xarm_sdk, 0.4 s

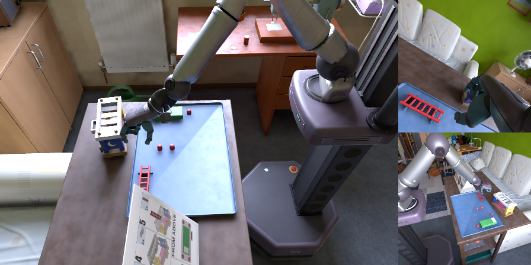R 673 111 141, 15 17 -97, 99 1 16, 34, tips 15 13 124, 15 80 125, 6 43 74, -10 40 66, -22 39 60. Base. Camera 478 681 872, -1 -63 -77, -100 2 -1
arm.set_servo_cartesian([672.7, 110.9, 141.2, 170.8, -9.7, 92.3])
arm.set_gripper_position(301)
arm.move_thumb(14.5, 12.7, 124.4)
arm.move_index(15.0, 80.2, 125.1)
arm.move_middle(6.4, 43.3, 74.3)
arm.move_ring(-9.8, 40.1, 66.1)
arm.move_little(-21.5, 39.1, 59.5)
base.move(0.0, 0.0, 0.0)

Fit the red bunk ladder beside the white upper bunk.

arm.set_servo_cartesian([659.1, 128.9, 75.3, 177.7, -12.1, 91.1])
arm.set_gripper_position(309)
arm.move_thumb(14.7, 11.8, 124.4)
arm.move_index(14.9, 81.2, 125.1)
arm.move_middle(6.0, 43.3, 74.3)
arm.move_ring(-9.9, 40.1, 66.6)
arm.move_little(-21.3, 39.4, 59.5)
base.move(-0.1, 0.0, 0.0)
